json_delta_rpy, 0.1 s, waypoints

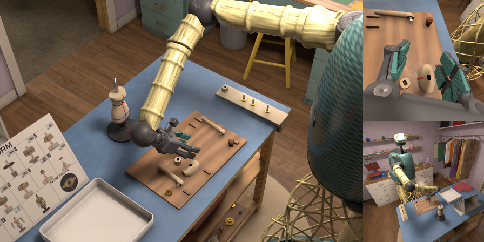R 544 -172 110, -62 -41 -67, -55 83 0, 60. Base. Camera 445 940 1400, 8 -69 -72, -100 -9 -2

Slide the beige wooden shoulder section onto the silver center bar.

{"arm": {"position": {"x": -7.5, "y": 26.9, "z": -12.7}, "rotation": {"roll": 0.0, "pitch": 0.0, "yaw": 11.6}}}
